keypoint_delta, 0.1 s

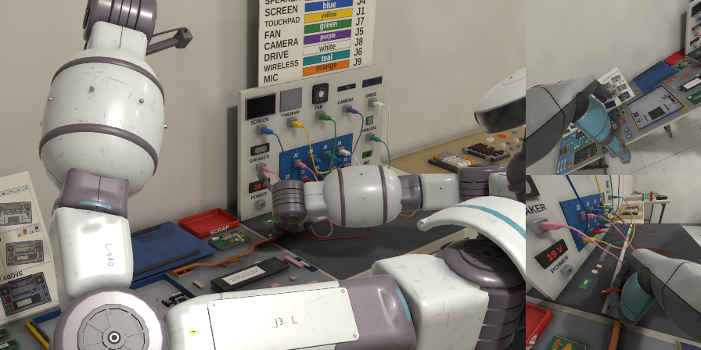R 71 883 1772, -36 82 44, 79 2 62, 3, tips 24 41 133, 27 74 135, 9 55 90. L -242 405 1096, 0 100 0, 63 0 -78, 119, tips 21 14 152, 30 -130 154, 6 -130 154. Base. Camera 887, 1 38 93, 100 -1 0

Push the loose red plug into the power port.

R502501499494499498501499504t500500500i500503500m500499503 L500500500500500500501499500 B500500500
